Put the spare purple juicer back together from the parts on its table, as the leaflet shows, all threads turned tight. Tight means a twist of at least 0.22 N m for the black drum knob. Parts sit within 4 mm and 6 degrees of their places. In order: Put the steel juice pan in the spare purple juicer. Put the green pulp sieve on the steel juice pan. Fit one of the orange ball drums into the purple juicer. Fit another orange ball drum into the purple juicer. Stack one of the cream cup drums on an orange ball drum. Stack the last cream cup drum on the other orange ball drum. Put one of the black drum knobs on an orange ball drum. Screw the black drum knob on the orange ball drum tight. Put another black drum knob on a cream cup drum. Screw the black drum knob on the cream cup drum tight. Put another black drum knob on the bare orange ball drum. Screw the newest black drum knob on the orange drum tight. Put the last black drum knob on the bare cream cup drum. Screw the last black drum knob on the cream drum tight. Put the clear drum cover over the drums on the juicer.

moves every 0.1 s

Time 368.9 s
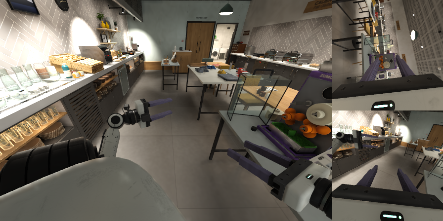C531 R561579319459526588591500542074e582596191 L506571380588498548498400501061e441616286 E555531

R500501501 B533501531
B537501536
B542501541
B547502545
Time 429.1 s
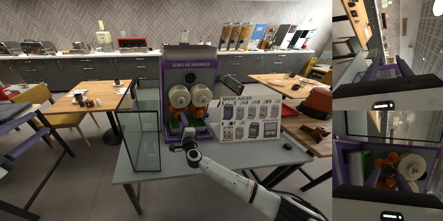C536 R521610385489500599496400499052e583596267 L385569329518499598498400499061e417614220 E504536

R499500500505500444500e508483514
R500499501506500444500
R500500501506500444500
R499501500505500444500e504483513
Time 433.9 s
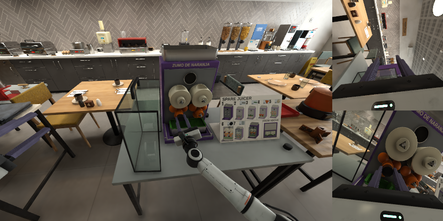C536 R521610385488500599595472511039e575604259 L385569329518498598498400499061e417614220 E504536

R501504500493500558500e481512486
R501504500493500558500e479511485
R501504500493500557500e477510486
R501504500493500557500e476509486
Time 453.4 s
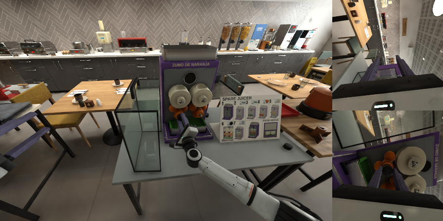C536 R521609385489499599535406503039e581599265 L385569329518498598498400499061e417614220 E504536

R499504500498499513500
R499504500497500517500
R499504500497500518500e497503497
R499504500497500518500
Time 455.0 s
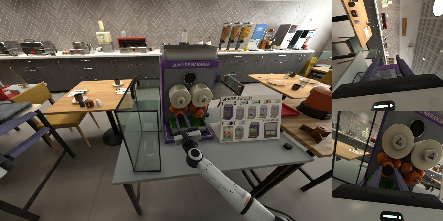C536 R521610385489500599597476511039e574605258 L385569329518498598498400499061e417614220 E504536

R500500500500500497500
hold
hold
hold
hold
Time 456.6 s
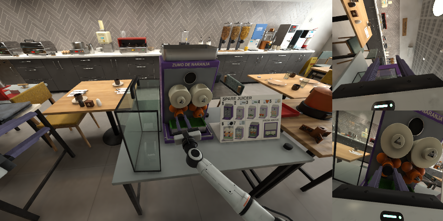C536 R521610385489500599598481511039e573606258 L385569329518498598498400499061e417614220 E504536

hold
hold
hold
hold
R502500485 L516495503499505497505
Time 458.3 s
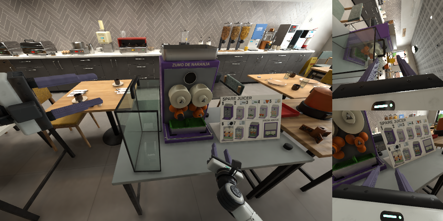C536 R574632344532530590586530459057e589611217 L452536329570511571513401503066e390595250 E504536

R541514455495517513500 L556481482504514514500e485461542
R538512453495517512500 L557487480503515516500e491457546
R536511452495517511500 L556494479502515518500e499453549
R531508454495516509500 L554505480500514522500e509452552
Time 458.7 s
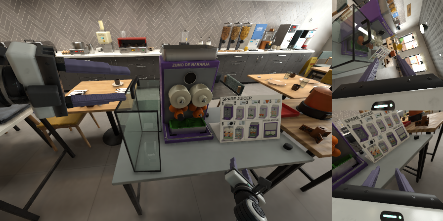C536 R591638323546544577566541437057e591609203 L476531321579527556536407494066e386576270 E504536

R525505458496514508500 L549516481498513524500e522453551
R518503467497511506500 L537525486496508524500
R513501476498508504500 L524529492494503522500
R506500487 L512525497494500516500
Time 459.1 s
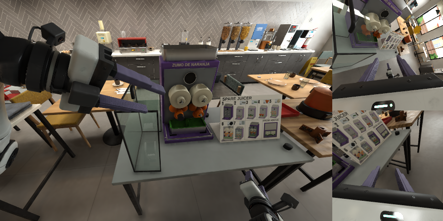C536 R599639309552552567552543426057e591606193 L492539315571554545563423492066e396558289 E504536

R501500496499502500500 L505519501495499511500
L501510501
R500500501 L500503500499500502500
hold
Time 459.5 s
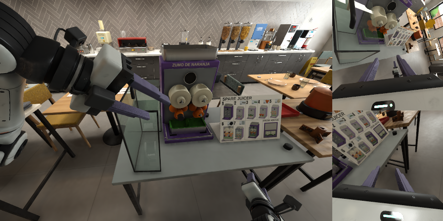C536 R600639307554553565549543424057e590606193 L494546315562566542573432498066e400555292 E504536

hold
hold
hold
B497500497
B489500488
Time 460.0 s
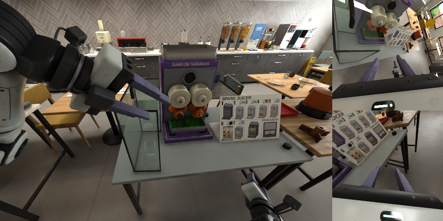C536 R600639307554553565549543424057e590606193 L494546315562566542574432498066e399555292 E504536

B478500476
R501500498 L501499498 B467501464
B457502452
L501499499 B448503443
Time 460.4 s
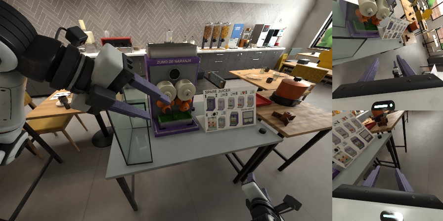C536 R600639307554553565549543424057e591606197 L494546315562566542573432498066e398555293 E504536

R500499499 B442503436
B438504432
R500499499 B436504429
B436505429
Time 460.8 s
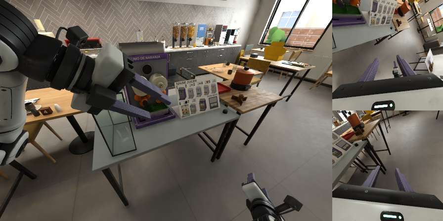C536 R600639307554553565549543424057e591606199 L494546315562566542574432498066e398555293 E504536

B438504431
B442504435
B448503442
B456502451
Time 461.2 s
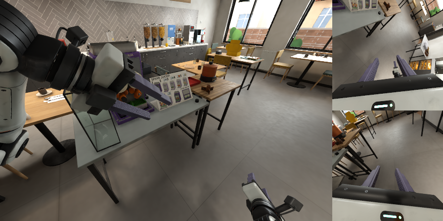C536 R600639307554553566549543425057e590606193 L494546315562566542574432497066e400555293 E504536

B466501462
R500501502 B477501473
R499501502 L499501502 B488501486
L498501502 B499500494
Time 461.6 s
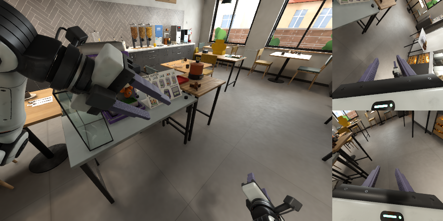C536 R600639307554553566550543425057e590606193 L494546315562566542574432497066e400555293 E504536

B510500492
R500501502 B520499482
R501501501 B529499471
L502501501 B537499462
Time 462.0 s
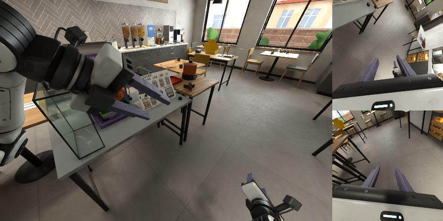C536 R600639307554553565549543424057e590606192 L494546315562566542574432497066e398555289 E504536

B545498454
B552497448
B558497442
R501501500 L501500501 B563497437
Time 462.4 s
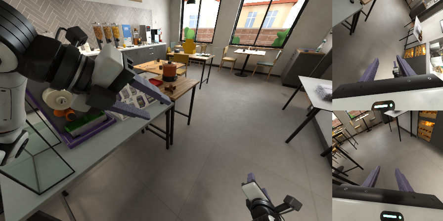C536 R600639307554553565549543424057e591606191 L494546315562566542574432497066e398555287 E504536

B566496434
B567495433
B566495434
B565496435
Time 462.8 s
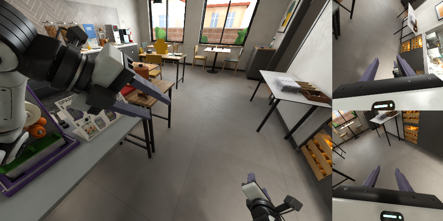C536 R600639307554553565549543424057e590606192 L494546315562566542574432498066e400555292 E504536

B562497438
B558497442
B552497448
B545498455
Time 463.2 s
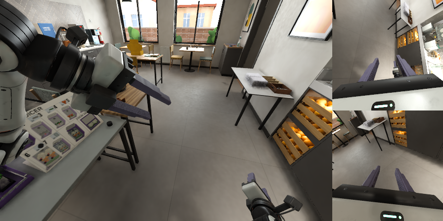C536 R600639307554553565549543424057e590606192 L494546315562566542574432498066e400555292 E504536

B537499463
R499499500 B528499472
B518499481
L499499498 B508500491
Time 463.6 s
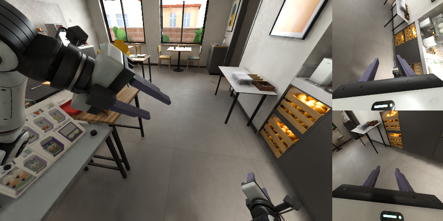C536 R600639307554553565549543424057e590606192 L494546315562566542574432498066e400555292 E504536

R499499499 B504500500
B508500508
R500500501 B516501514
B524501520
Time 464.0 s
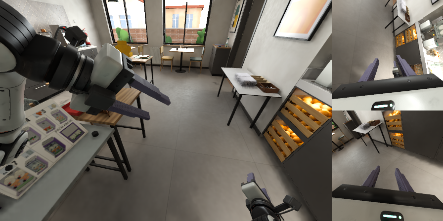C536 R600639307554553565549543424057e590606191 L494545315562566542574432497066e400555292 E504536

B531501525
R499500501 B538501531
L499501501 B544501536
L499501502 B549502542
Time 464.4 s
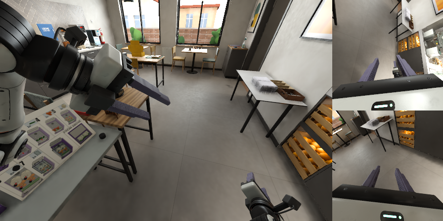C536 R600639307554553565549543424057e589606189 L494546315562566542574432498066e401555291 E504536

B554502546
B559503550
B563503553
B566503555
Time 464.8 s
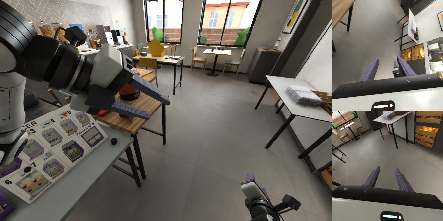C536 R600639307554553565549543424057e589606187 L494546315562566542574432498066e401555291 E504536

L499500500 B568503557
B569504559
R499500501500499500500 B570504560
B570504560
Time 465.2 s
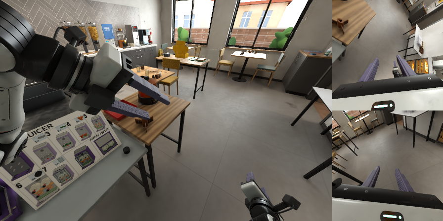C536 R599639307554553566550543425057e589606187 L494546315562566542574432498066e401555291 E504536

R500500500 B570504559
B568504557
B565504555
B562503553
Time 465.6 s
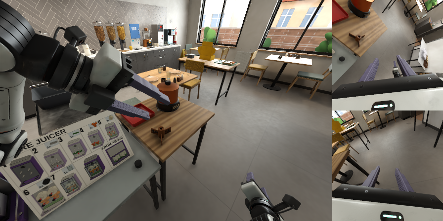C536 R600639307554553566550543425057e589606188 L494546315562566542574432498066e401555291 E504536

B559503550
B554502546
B548502541
R500499499 B543501536
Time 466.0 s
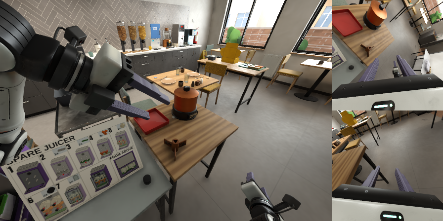C536 R600639307554553565550543424057e590606193 L494546315562566542573432498066e400555292 E504536

B537501531
R501500499 B530501526
B522501519
B515500513
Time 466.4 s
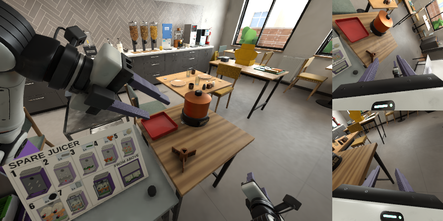C536 R600639307554553565550543424057e590606192 L494546315562566542573432498066e400555292 E504536

L501500499 B508500507
hold
R500499499
L500499499
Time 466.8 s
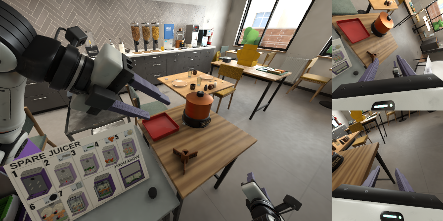C536 R600639307554553566550543425057e590606193 L494546315562566542573432498066e400555292 E504536

hold
hold
hold
hold
E508500
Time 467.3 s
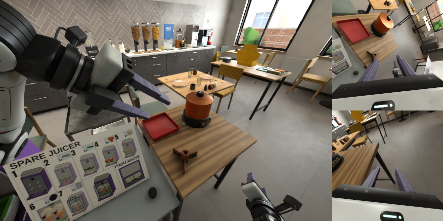C536 R600639307554553566550543425057e590606192 L494546315562566542574432497066e400555292 E504536

E532500
E565500
E594500
E609500
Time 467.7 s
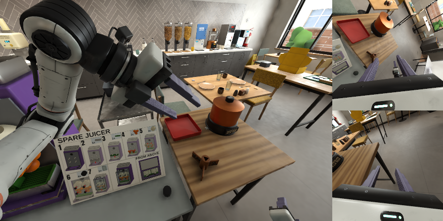C536 R618639276570553548527543414057e577606168 L519546313572566523570432477066e422555318 E520536

E605500
E581500
hold
hold
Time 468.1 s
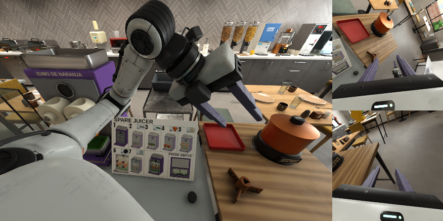C536 R627639234582553522497543410057e553606146 L545546303575566498558432455066e455555338 E539536

hold
hold
hold
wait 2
L494508511499496507485
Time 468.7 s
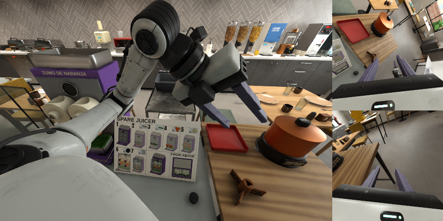C536 R627639233582553521496543410057e552606146 L546546302574567497559433455066e457555339 E540536

L486517524498493515500
L479523534497490520500e485478504
L472525541496487524500e476467505
L465523544495485525500e474463503
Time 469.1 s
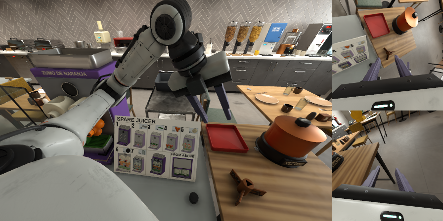C536 R627639233582553521496543410057e552606146 L536556318549587503584454471051e451546340 E540536

Re501500500 L461519543495484524500e477466500
L458515542494483523500e478468498
L455512541493482523500e480467496
L453509540492481521500e481468494
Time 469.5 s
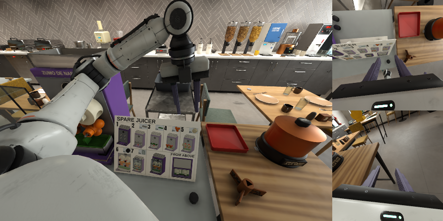C536 R627639233582553521496543410057e552606146 L517562337515599502599485499051e441531340 E540536

L452507537491480519500e485474494
L453506535490478517500e487479494
L454506533490477515500e489482494
L455508531491475513500e489485494
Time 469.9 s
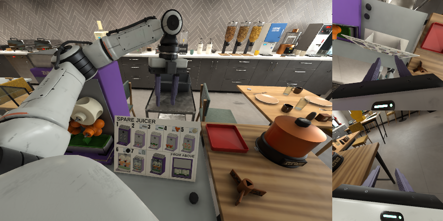C536 R627639233582553521496543410057e552605146 L496565352492599486594512532051e434522337 E540536

L458509529491474512500e493488495
L461512528492474510500e495493497
L464515527494473509500e497502500
L466519526496472509500e497508501
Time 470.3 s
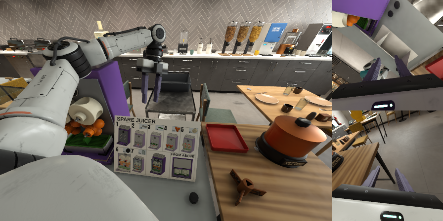C536 R627639233582553521496543410057e552605146 L479571364487594470570530564051e432519336 E540536

L469523526498472509500e499509502
L471526526500472509500
L473529526502472509500
L475532526504473510500
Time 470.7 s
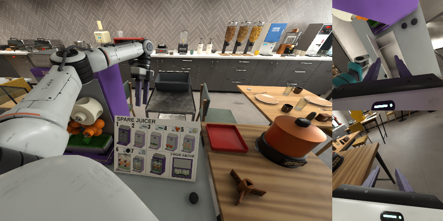C536 R627639233582553521496543410057e552606146 L466583375489593464532537587051e432524337 E540536

L477533527506474511500
L479534528508475512500
L480535528510475513500
L483535529512477513500
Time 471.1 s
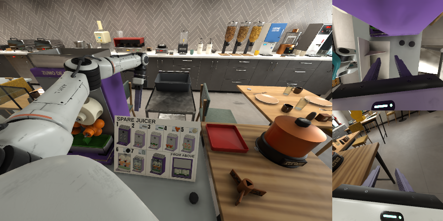C536 R627639233582553521496543410057e552606146 L457598387485594470489528595051e436530339 E540536

L486533529514479513500
L491528527514482512500
L495523524513486511500
L498517518511490508500
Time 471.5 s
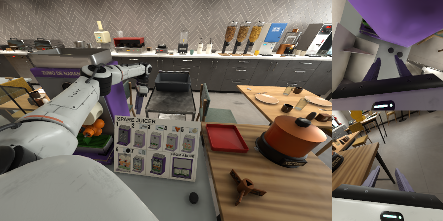C536 R627639233582553521496543410057e552606146 L453610398474595483462506592051e443535340 E540536

L499512512508493505500
L499506507
hold
hold
hold
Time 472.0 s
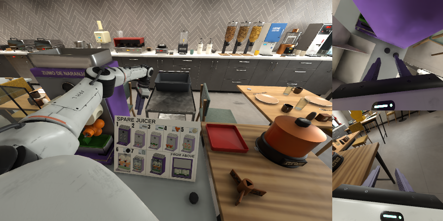C536 R627639233582553521496543410057e552606146 L453612401472595487458500591051e445537340 E540536

L497512498e497502500
L493526496e493507500
L490534495e491511499
L490537495e492513498
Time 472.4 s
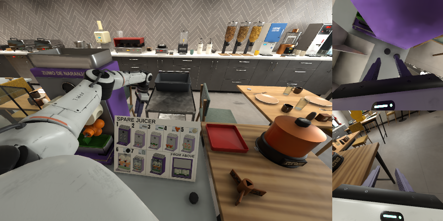C536 R627639233582553521496543410057e552605146 L451619400472595487458500591051e443540340 E540536

L490538495
L490538495
L489537495
L489536494
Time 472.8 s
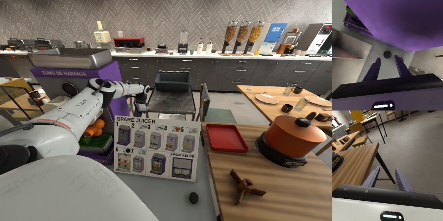C536 R627639233582553521496543410057e552606146 L446638397472595487458500591051e441548340 E540536

L491533495
L492529496
L494523498
L496516499501500500500
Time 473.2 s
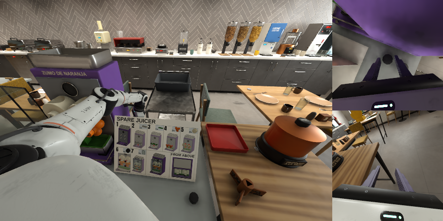C536 R627639233582553521496543410057e552606146 L442650395472595487458500591051e442555339 E540536

L498508499
hold
hold
hold
L500500500500500500481
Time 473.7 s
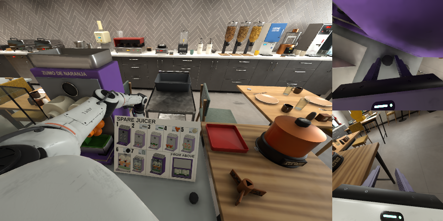C536 R627639233582553521496543410057e552606146 L442653395472595487458500591051e442556338 E540536

hold
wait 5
L500500500500500500490
hold
hold
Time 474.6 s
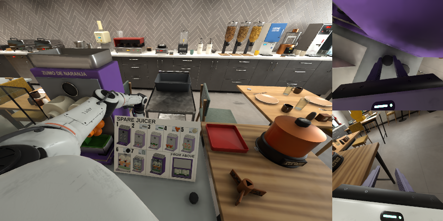C536 R627639233582553521496543410057e552606146 L442653395472595487458500591038e442556338 E540536

L504487502
L508474503
L510465504e496477503
L511462505e500477503
